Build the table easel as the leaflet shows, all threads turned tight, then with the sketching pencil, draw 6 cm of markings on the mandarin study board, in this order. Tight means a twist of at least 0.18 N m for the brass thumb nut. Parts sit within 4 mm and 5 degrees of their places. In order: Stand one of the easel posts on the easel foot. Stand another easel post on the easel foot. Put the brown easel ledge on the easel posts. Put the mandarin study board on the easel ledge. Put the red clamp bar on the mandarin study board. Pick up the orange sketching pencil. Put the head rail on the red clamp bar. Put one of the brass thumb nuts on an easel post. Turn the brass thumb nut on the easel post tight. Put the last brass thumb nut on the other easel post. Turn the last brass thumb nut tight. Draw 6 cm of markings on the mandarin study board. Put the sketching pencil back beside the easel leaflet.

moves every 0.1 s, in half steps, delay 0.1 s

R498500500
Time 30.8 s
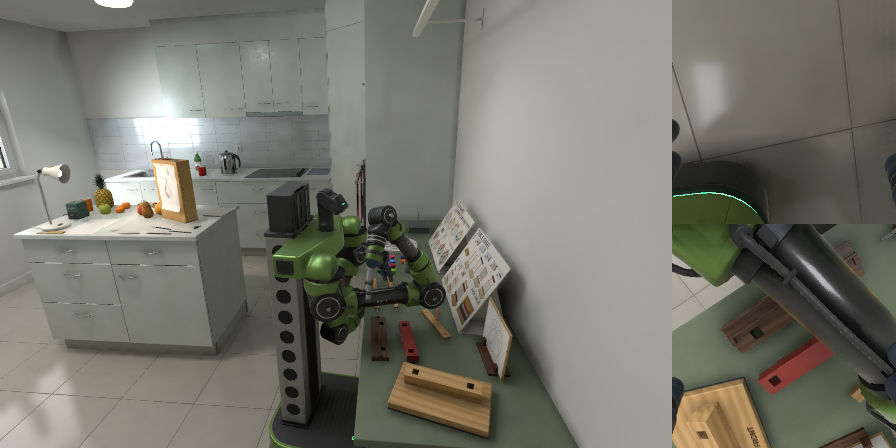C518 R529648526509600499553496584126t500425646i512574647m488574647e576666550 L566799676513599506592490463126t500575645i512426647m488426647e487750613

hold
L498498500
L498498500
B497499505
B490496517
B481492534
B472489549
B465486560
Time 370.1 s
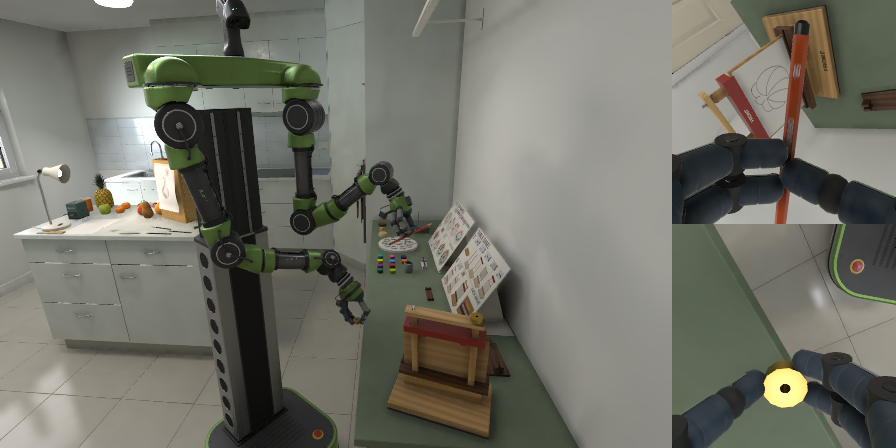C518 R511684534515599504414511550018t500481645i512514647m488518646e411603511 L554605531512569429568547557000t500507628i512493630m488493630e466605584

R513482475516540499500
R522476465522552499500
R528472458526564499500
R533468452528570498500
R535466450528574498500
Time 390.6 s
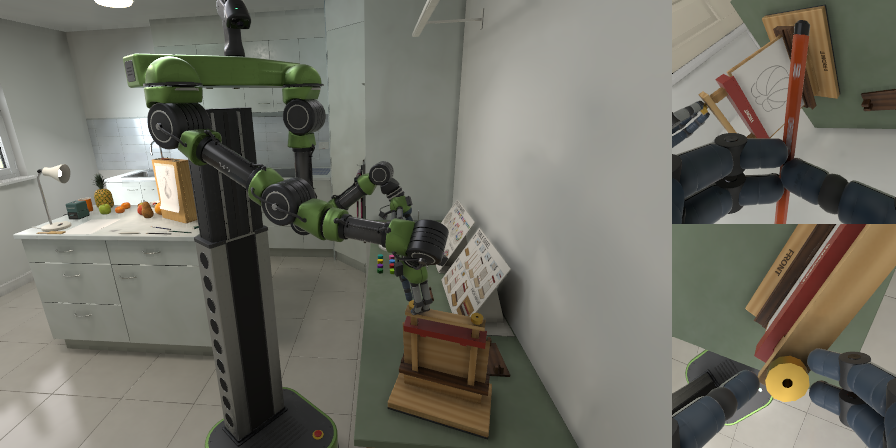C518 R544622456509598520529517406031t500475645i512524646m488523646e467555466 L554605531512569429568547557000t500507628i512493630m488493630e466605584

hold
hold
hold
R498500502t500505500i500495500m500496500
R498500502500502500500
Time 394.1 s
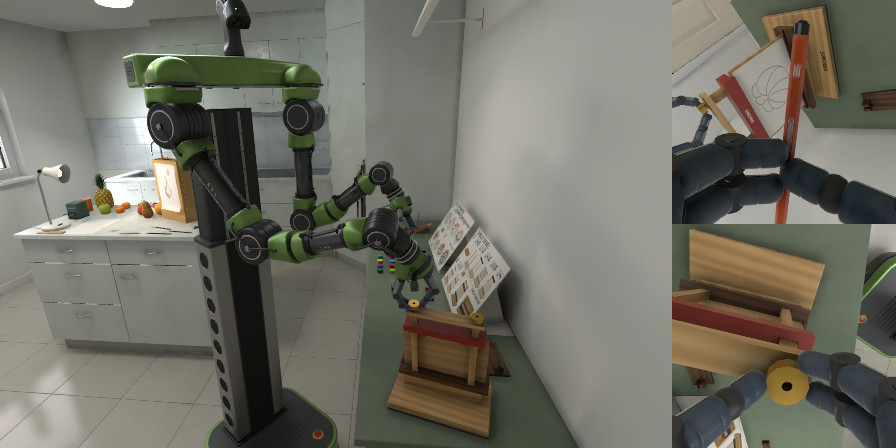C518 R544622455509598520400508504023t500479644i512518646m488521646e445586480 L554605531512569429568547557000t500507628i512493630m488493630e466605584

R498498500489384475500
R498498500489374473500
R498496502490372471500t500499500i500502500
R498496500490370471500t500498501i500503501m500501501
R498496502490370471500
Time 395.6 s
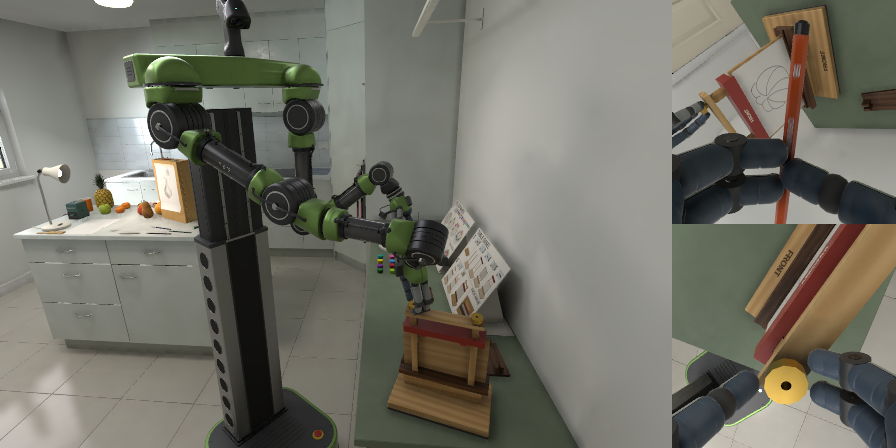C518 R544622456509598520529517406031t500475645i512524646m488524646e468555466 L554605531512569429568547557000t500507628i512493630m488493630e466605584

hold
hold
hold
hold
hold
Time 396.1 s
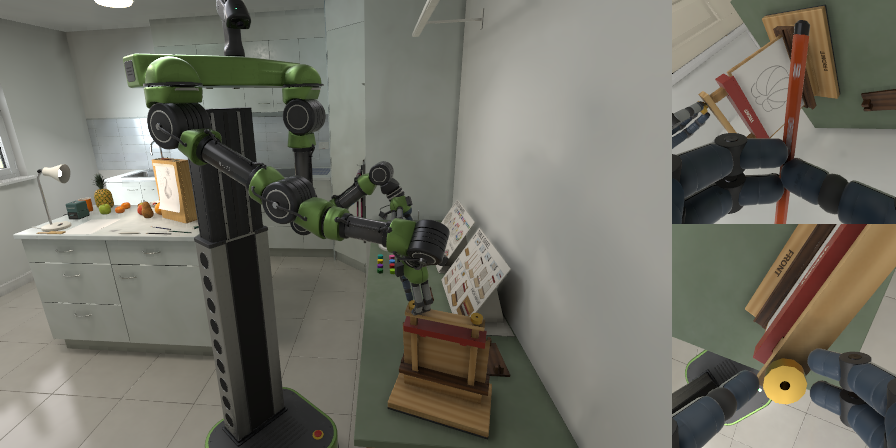C518 R544622455509598520529517406031t500475645i512524646m488524646e468554466 L554605531512569429568547557000t500507628i512493630m488493630e466605584

R494500502500502500500t500504500i500495500m500496500
R494502504
R494502504500504500500t500504500m500496500
R494500502500506500500t500504500i500495500m500496500
R496498502502512502500t500504500m500496500
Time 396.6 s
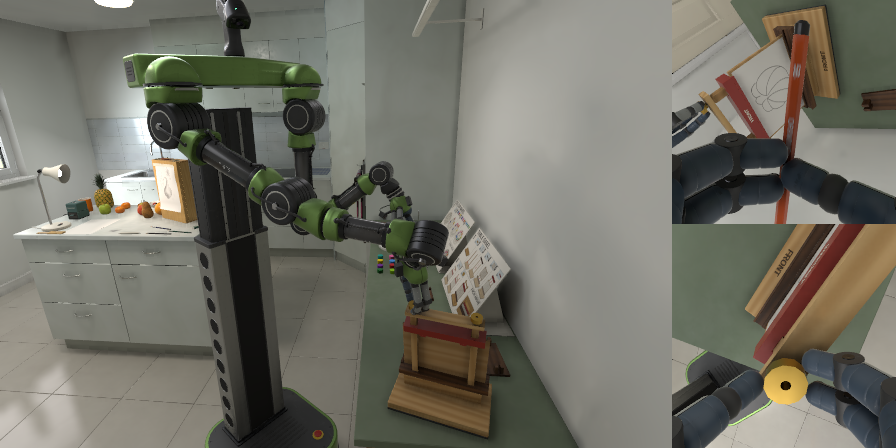C518 R544622456509598520528517405024t500479645i512520646m488520646e467555466 L554605531512569429568547557000t500507628i512493630m488493630e466605584

R496498502502522504500t500507498i500494499m500495499
R498500500505554510500t500518492i500486494m500486495
R498500500507588516500t500526486i500479491m500480491
R496498500511614523500t500523489i500482492m500482493
R496496502513624525500i500482493m500482493
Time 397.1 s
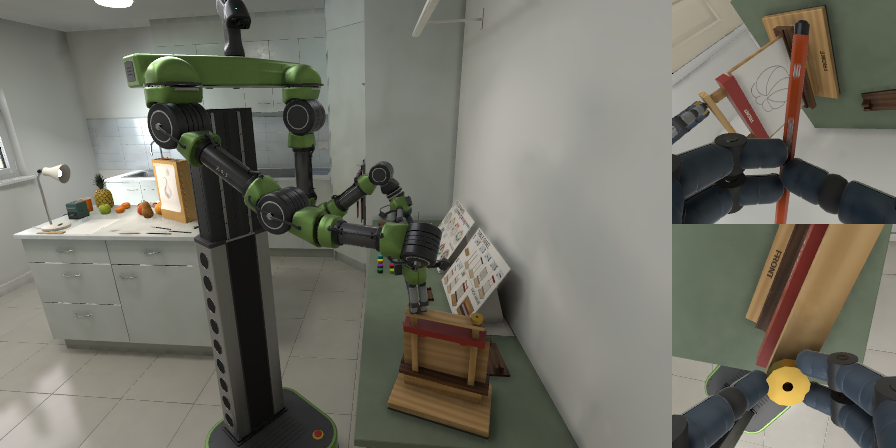C518 R544623455509598519501519402016t500483644i512516646m488517646e463563467 L554605531512569429568547557000t500507628i512493630m488493630e466605584

R496496502513628525500i500481492m500481492
R496496502513630525500t500522489m500480492
R496496502513630525500
R498496502513630523500
R498496502513630523500
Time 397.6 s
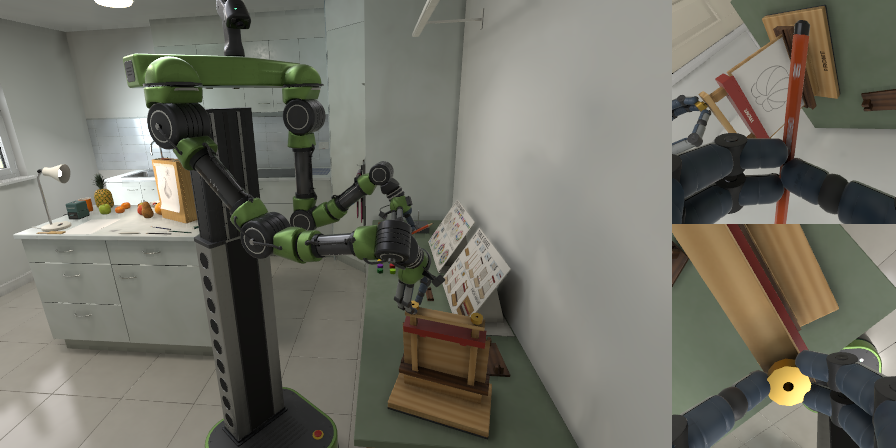C518 R544623455507598520415517450016t500483644i512516646m488517646e447583476 L554605531512569429568547557000t500507628i512493630m488493630e466605584

R498496500511624523500
R498494500507588514500
R498494500502550508500
hold
R498496500
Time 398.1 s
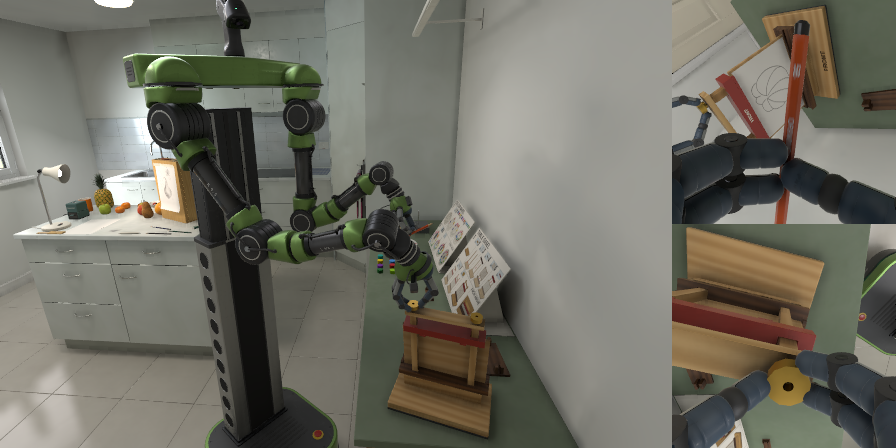C518 R544623455509597521401506512016t500483644i512516646m488517646e444587481 L554605531512569429568547557000t500507628i512493630m488493630e466605584

hold
hold
hold
hold
R496496500500500498500
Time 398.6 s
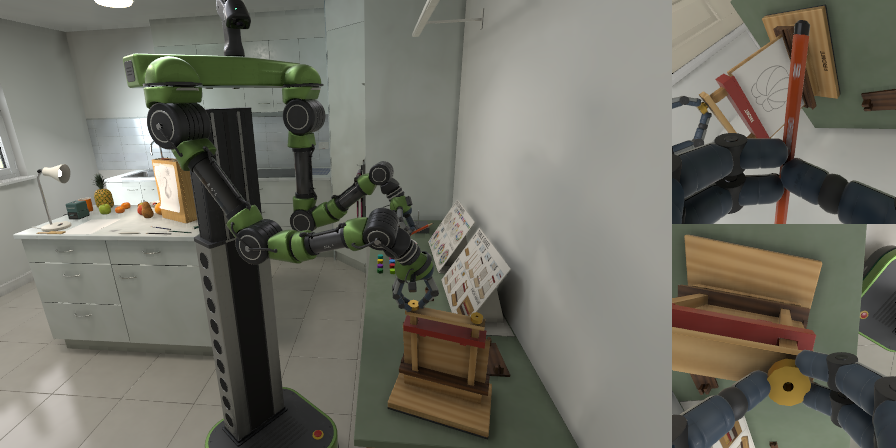C518 R544623455509598520401506515016t500483644i512516646m488517646e444587481 L554605531512569429568547557000t500507628i512493630m488493630e466605584

Rt500521491i500482493m500481493
R496496500500498498500t500510496i500491497m500491497
R496494500500494498500t500499500i500500501m500500501
R496494500500490498500t500499500i500502500m500502500
R496492500498484496500t500498500i500503500m500503500
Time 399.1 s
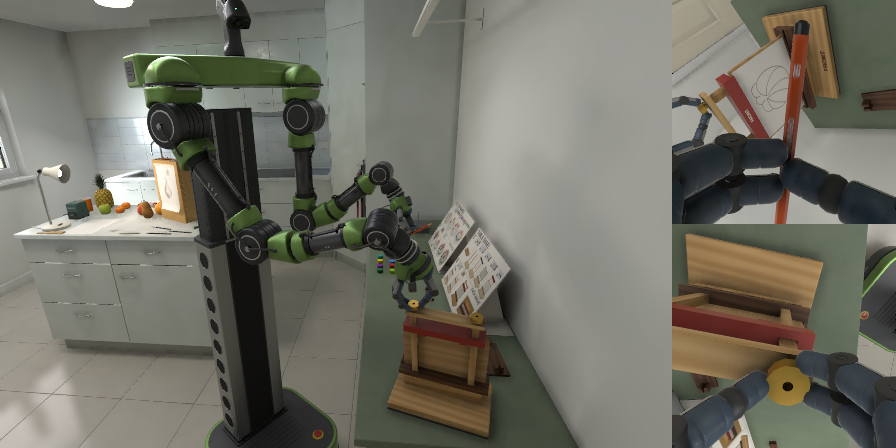C518 R544622455509598520401507513019t500481644i512517647m488518646e444587481 L554605531512569429568547557000t500507628i512493630m488493630e466605584

R496492500496460492500t500498499i500503499m500503499
R496494500493424486500
R496496500491394479500t500498500m500502500
R498498500489378475500i500503500
R498498502490374471500
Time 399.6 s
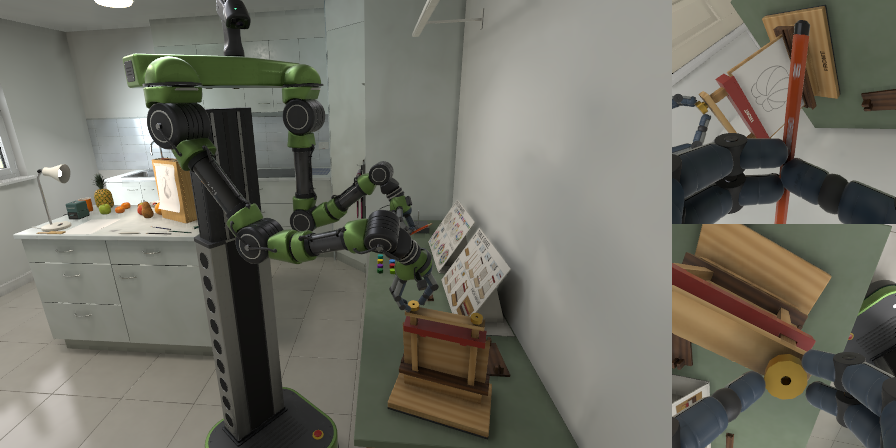C518 R544621455508598520404512477024t500479643i512520646m488521646e446585478 L554605531512569429568547557000t500507628i512493630m488493630e466605584

R498498502490372471500i500502500
R498496502490370471500t500499500m500501500
R498496502490370471500t500498501i500501500m500502500
R498496502491370473500t500497501
R498498502491372473500
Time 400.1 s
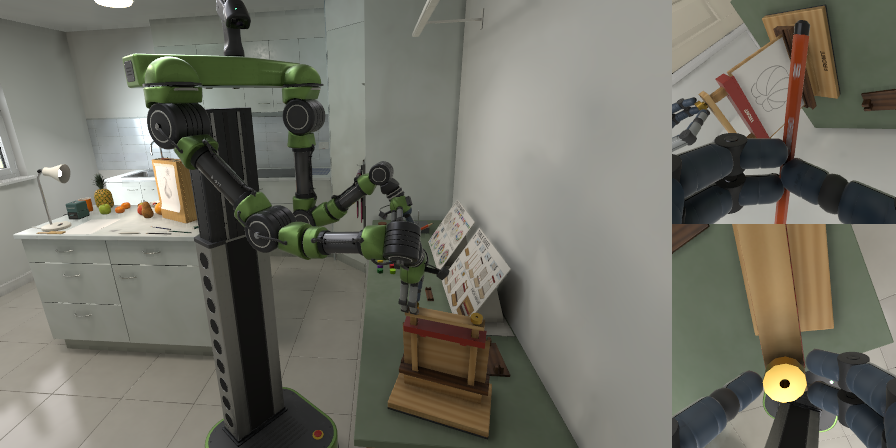C518 R544622455509598519472521406028t500477644i512523646m488523646e459569468 L554605531512569429568547557000t500507628i512493630m488493630e466605584

R496498504493396480500i500501501
R494496506497436488500
hold
R494496502
hold
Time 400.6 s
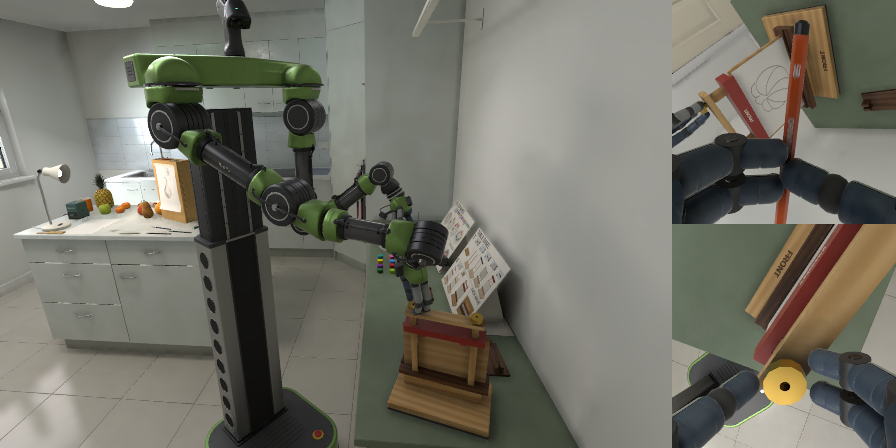C518 R544622455509597521528517406031t500475645i512524647m488524646e467555466 L554606531512569429568547557000t500507628i512493630m488493630e466605584

hold
hold
hold
hold
hold
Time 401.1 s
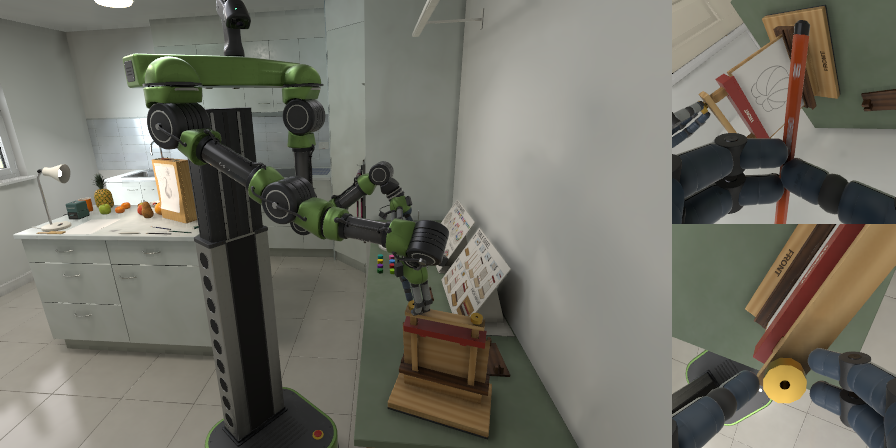C518 R544622455509597520528517406031t500475645i512524647m488524646e468555466 L554605531512569429568547557000t500507628i512493630m488493630e466605584

hold
R494500504t500504501i500494500m500496501
R494500504500502500500
R494500504500504500500
R496500502500506500500t500505500i500496500m500495500
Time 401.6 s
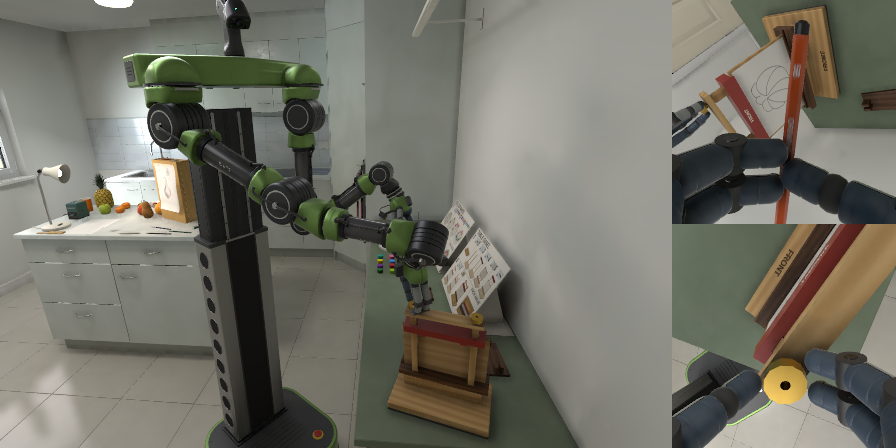C518 R544622456509598520528517405025t500478646i512520647m488521647e467556466 L554605531512569429568547557000t500507628i512493630m488493630e466605584

R496500502500512502500t500508497i500494498m500493498
R496500502502522504500t500517493i500487495m500487495
R498500502505554510500t500520491i500485494m500484494
R498498500507588516500t500517493i500487496
R496496500511614523500
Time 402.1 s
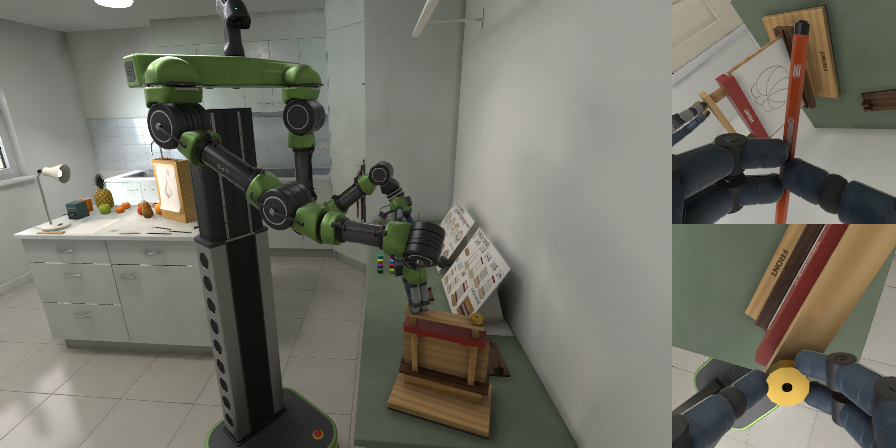C518 R544623456509598520515518403017t500483645i512515646m488519646e465560467 L554605531512569429568547557000t500507628i512493630m488493630e466605584

R496496502513624525500
R496496502515628525500
R496496502513630525500
R498496502513630525500t500515494i500489496m500486495
R498496502513630525500t500514495i500490496
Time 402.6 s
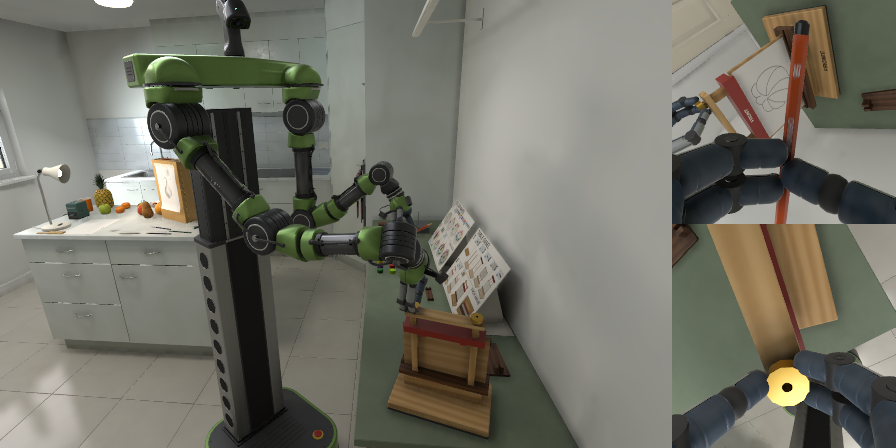C518 R544623455508598519433520428017t500483644i512515646m488518646e452578472 L554605531512569429568547557000t500507628i512493630m488493630e466605584

R498496502513630523500
R498496502511622521500m500487495
R500496502505588514500
R500496500502550508500
Rt500511496i500493497m500489496
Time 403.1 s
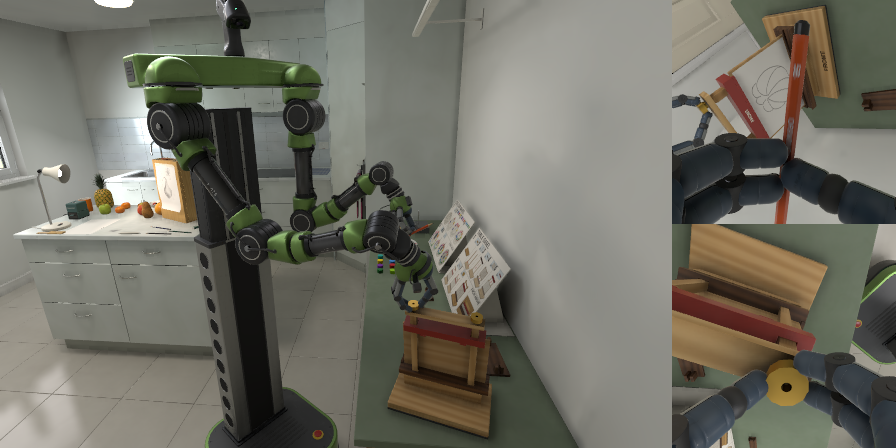C518 R544623456509597521400508506017t500482645i512515646m488518646e444587480 L554605531512569429568547557000t500507628i512493630m488493630e466605584

R498496500t500509497i500495498m500491497
hold
Ri500494498
Ri500493498m500490497
R496496500500498500500t500506498i500496499m500494498
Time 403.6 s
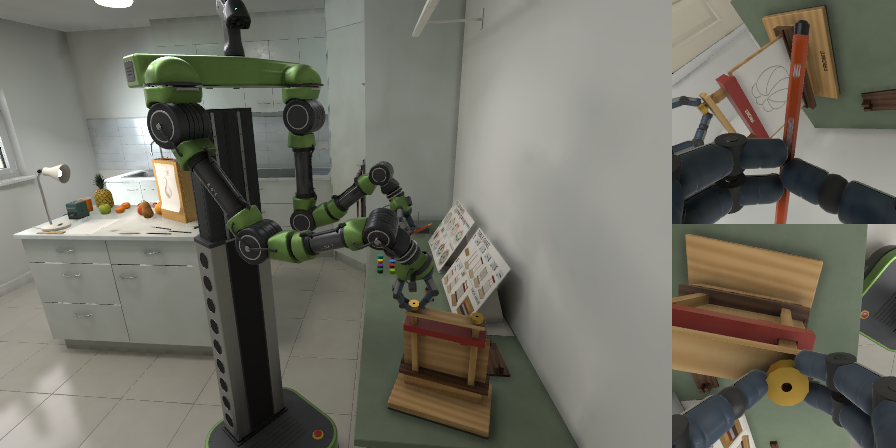C518 R544622455509598520401506515018t500482645i512515646m488519646e444587481 L554605531512569429568547557000t500507628i512493630m488493630e466605584

R496496500500496498500t500502500i500499500m500498500
R496496500500492498500t500499500i500501500m500501500
R496494498498486496500t500498500i500503500m500502500
R496492498498472494500t500497500i500504500m500504500
R496494500495440488500t500496500i500506500m500505500
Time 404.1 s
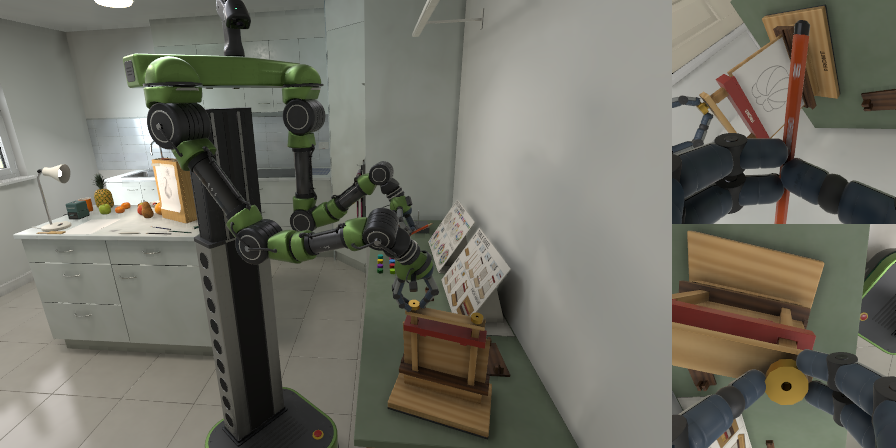C518 R544622455509598520401507509022t500480645i512518647m488520647e444586480 L554605531512569429568547557000t500507628i512493630m488493630e466605584

R496496502491406481500t500496500i500505500m500503500
R496498500489384475500i500504500
R498496500489374473500t500498500
R498496500490372471500
R498496502490370471500
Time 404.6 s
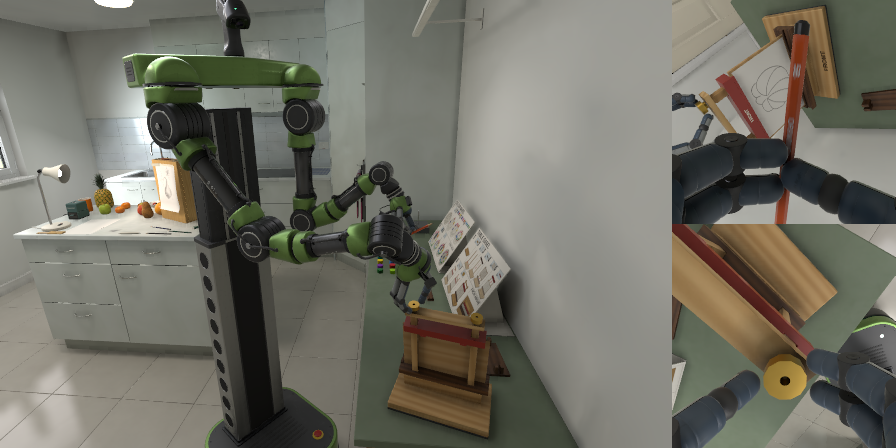C518 R544622455508598519420518443031t500475645i512523647m488524647e450580473 L554605531512569429568547557000t500507628i512493630m488493630e466605584

R498496502490370471500
R498496502489370473500
R498498502489370473500
R496500504491384477500
R496498506495420484500
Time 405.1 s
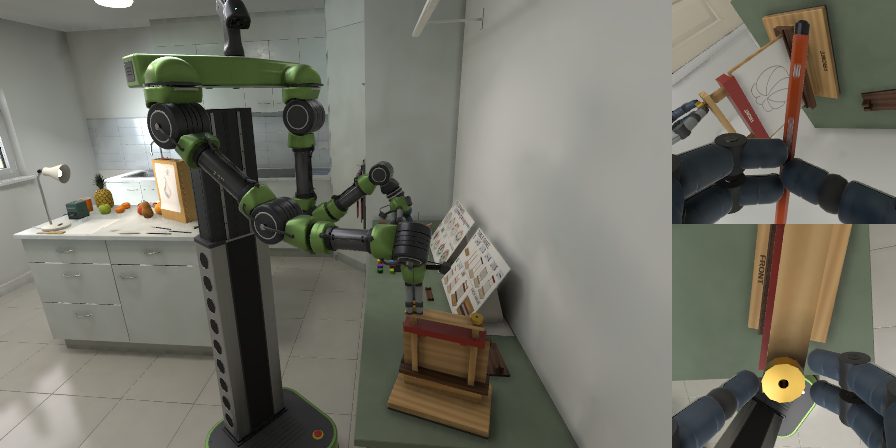C518 R544622455509598519493519402031t500475645i512524647m488524647e461566468 L554605531512569429568547557000t500507628i512493630m488493630e466605584

hold
hold
R494496502500496500500
hold
hold
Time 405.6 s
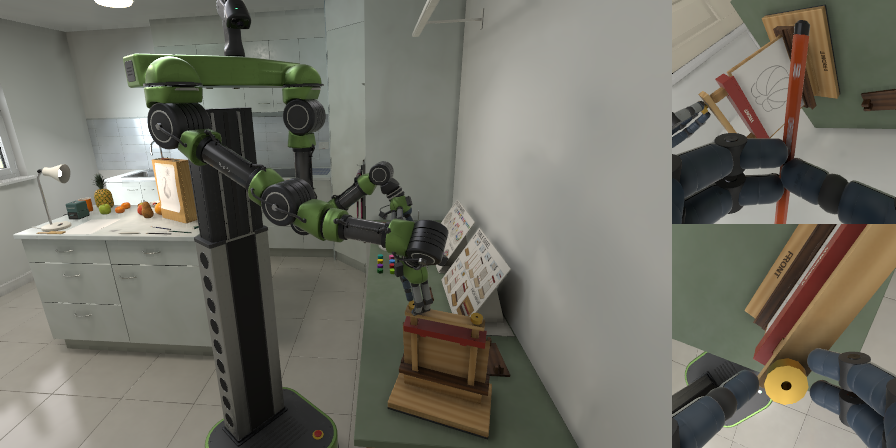C518 R544622456509597520528517406031t500475645i512524647m488524647e467556466 L554605531512569429568547557000t500507628i512493630m488493630e466605584

R496498500
hold
hold
hold
hold
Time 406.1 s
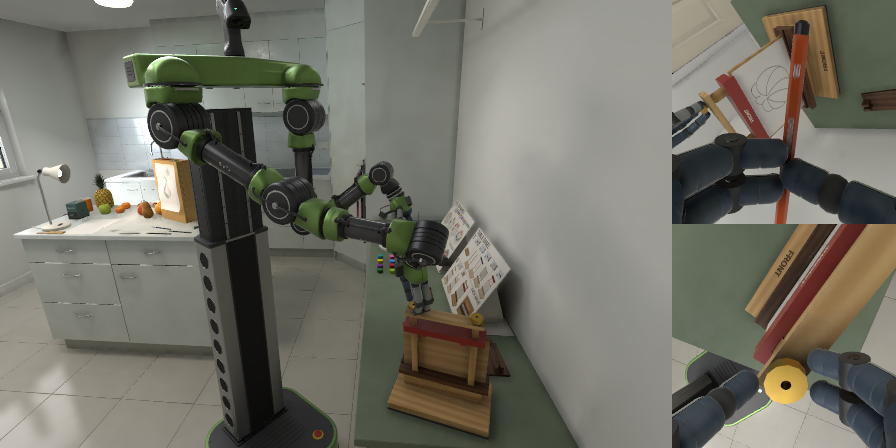C518 R544622456509597520529517406031t500475645i512524647m488524647e468555466 L554605531512569429568547557000t500507628i512493630m488493630e466605584

hold
hold
R494500502500502500500t500505500i500495500m500494500
hold
R494500502500504500500t500505500i500495500
